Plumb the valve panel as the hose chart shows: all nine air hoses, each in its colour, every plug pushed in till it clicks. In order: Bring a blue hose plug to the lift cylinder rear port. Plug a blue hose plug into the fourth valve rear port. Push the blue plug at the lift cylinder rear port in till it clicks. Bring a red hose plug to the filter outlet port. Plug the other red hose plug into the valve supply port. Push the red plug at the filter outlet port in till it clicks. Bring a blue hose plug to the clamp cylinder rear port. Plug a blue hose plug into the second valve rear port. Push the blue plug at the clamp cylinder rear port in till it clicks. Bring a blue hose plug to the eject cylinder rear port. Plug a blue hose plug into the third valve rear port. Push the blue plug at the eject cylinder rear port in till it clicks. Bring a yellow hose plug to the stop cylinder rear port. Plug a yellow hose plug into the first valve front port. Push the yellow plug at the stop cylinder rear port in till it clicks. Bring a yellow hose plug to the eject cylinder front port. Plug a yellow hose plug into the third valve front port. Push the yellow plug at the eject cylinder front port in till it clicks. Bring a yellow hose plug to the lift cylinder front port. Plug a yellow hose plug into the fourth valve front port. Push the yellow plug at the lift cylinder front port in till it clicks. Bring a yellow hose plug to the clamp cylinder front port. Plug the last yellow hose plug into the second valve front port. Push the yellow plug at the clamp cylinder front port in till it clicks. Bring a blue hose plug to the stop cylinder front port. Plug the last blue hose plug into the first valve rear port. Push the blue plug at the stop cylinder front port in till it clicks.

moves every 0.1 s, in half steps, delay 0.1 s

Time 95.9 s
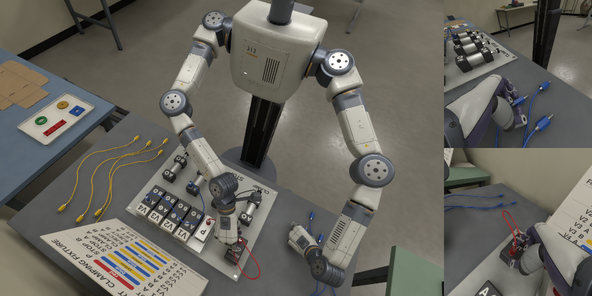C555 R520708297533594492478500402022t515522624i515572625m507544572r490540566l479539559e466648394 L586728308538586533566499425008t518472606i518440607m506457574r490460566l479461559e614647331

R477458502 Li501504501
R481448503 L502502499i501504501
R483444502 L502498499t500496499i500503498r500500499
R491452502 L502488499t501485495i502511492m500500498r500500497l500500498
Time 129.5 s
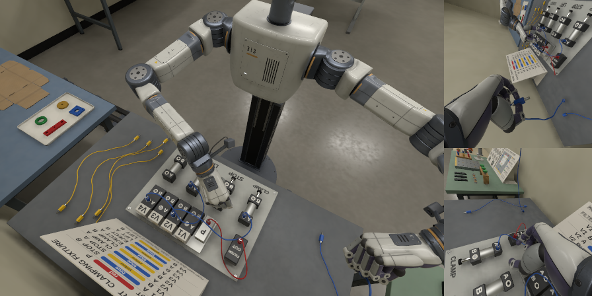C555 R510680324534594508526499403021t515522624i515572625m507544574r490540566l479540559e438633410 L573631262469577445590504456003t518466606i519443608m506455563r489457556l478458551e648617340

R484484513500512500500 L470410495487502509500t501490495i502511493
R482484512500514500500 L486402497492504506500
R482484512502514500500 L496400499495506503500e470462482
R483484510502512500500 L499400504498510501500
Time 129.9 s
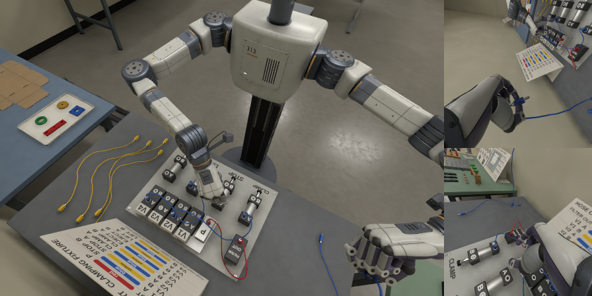C555 R507677327534594505516499401021t515522624i515572625m507544574r490540566l479540559e434632413 L566613260463569438589506454003t518466606i518443608m506455563r490457555l478458550e643614337

R485486511500512500500 L495406513498512501500
R487488509500510500500 L486418530498516501500
R487488509500510500500 L476434545496520501500
R488488507500508500500 L466448568495524503500
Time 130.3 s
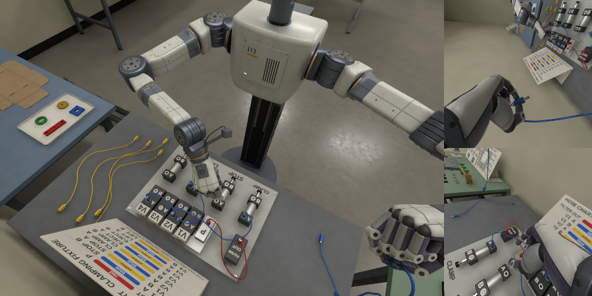C555 R504674329534594503508500400021t515522624i515572625m507544574r490540566l479540559e432630416 L564594263457568440584506447003t518466606i518443608m506455563r490457555l478458550e636606334

R490490508500508500500 L458462582495526503500
R492492506500506500500 L454468591495528503500e505496503
R495492505500506500500 L449472594495528503500t501488493i503513491e500494500
R493494504 L449472596495528503500t501485492i503515490e498496500
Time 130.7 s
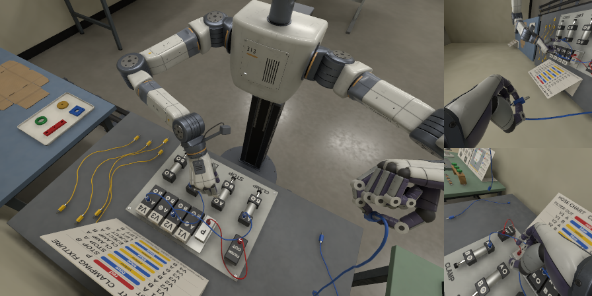C555 R501672330535594501502500400021t515522624i515572625m507544574r490540566l479540559e430629418 L556585279446565446573505432003t518466606i518443608m506455563r490457555l478458550e636605333

R495496503500504500500 L449474594495530503500t501483490i504517487e491496496
R495496503 L449474594495530503500t502481488i505519485e487492495
R498498501502502500500 L449474596495530503500t502481489i504519486
L449474594495530505500
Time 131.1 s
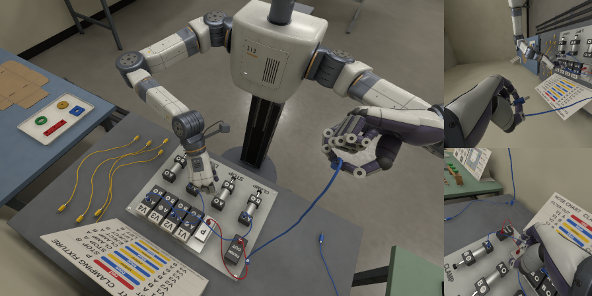C555 R500671331535594500499500400021t515522624i515572625m507544574r490540566l479540559e430628419 L545579299435561455558503419002t518466606i518443608m506455563r490457555l478458550e635603333

L450472592495530505500
L454476583497526503500i505519485
L461478571498522501500t501485491i504516488m500500499
L473486551498516501500t500489495i503513492l500499499e481488495
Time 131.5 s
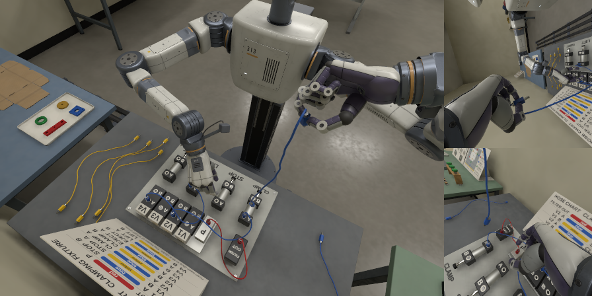C555 R500671331535594500499501400021t515522624i515572625m507544574r490540566l479540559e430628419 L535573318426558467541501409002t518466606i518443608m506455563r490457555l478458550e629602330

L483490533498510501500t500491495i502511492
R502500500 L494496515500506502500l500500501
hold
hold
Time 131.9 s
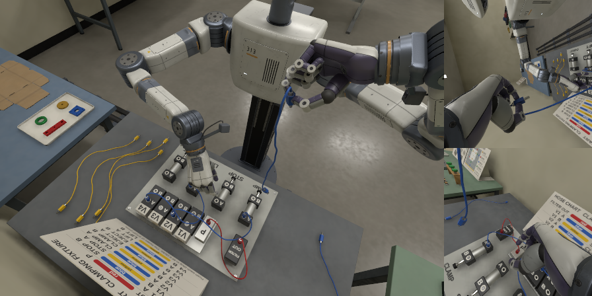C555 R500671331535594500499500400021t515522624i515572625m507544574r490540566l479540559e430628419 L530571326423557472533499406003t518466606i518443608m506455562r490456555l478458550e626600330

hold
hold
hold
hold
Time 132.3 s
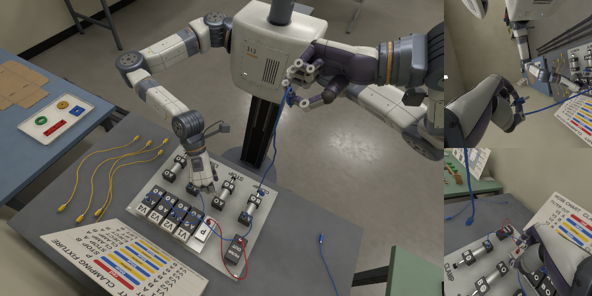C555 R500671331534594500499501400021t515522624i515572625m507544574r490540566l479540559e430628419 L530571326422557473533500406003t518466606i518443608m506455562r490456555l477458551e625600330

L500500500
hold
R502500499
R508502494499500496500
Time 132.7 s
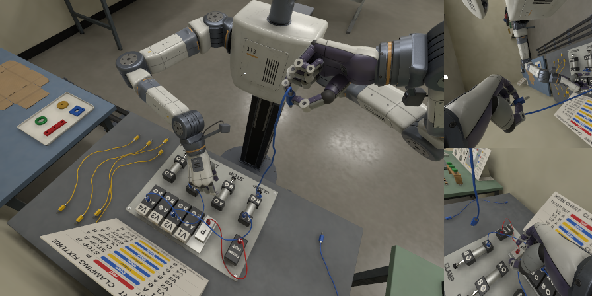C555 R500671331534594500499501400021t515522624i515572625m507544574r490540566l479540559e430628419 L530571326422557473533500406003t518466606i518443608m506455562r490456555l477458551e625600330

R518504486501498488500
R529508474505496481500e518510478
R537510468506494477500
R542512465507494473500
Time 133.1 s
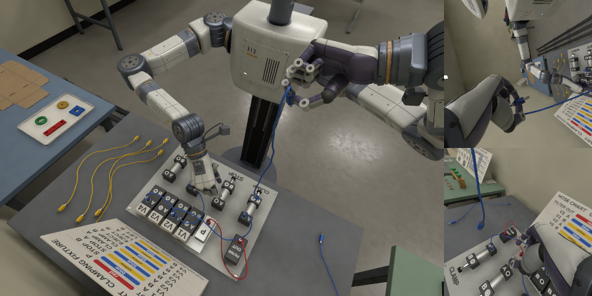C555 R504671328541591502501502400021t515522624i515572625m507544574r490540566l479540559e431630417 L530571326422557473533500406003t518466606i518443608m506455562r490456555l477458551e625600330

R541512467507494473500
R542510465507496473500
R539510469504496474500
R531508475503496480500
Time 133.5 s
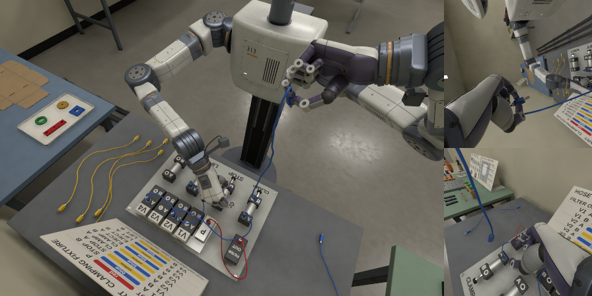C555 R512673322555583508505506400021t515522624i515572625m507544574r490540566l479540559e438636411 L530571326422557473533500406003t518466606i518443608m506455562r490456555l477458551e626600330

R520506485502498486500
R510502492
R502502499500500498500
hold
